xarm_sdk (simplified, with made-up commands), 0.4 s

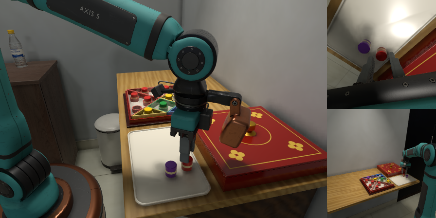R 590 -203 54, 0 0 -100, 48 88 0, 33. Camera 499 -579 366, 8 88 -46, 100 -10 0
arm.set_servo_cartesian([590.5, -203.4, 53.8, -179.8, -0.2, 151.6])
arm.set_gripper_position(256)

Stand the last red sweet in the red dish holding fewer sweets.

arm.set_servo_cartesian([590.0, -203.6, 40.2, -179.8, -0.1, 151.6])
